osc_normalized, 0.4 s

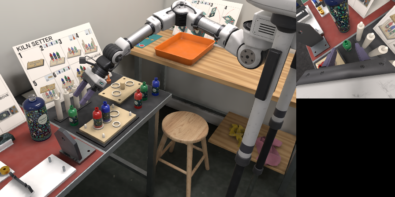R 694 511 924, 16 69 -71, 97 -23 0, 58. Camera -136 999 1564, 56 -60 -57, -72 -69 3

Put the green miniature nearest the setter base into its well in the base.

[0.003, 0.013, -0.026, 0.000, 0.000, 0.000, -0.05]
